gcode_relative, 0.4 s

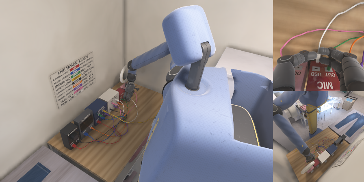R 509 -840 37, 7 4 -100, 20 98 5, 4, tips 0 -15 159, 15 9 160, -15 13 160. Base. Camera 96 514 1234, 19 -76 -61, -96 -28 4

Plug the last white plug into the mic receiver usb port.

G91 G1 X3.4 Y-1.4 Z0.7 A0.2 B0.4 C-0.2 S0.0
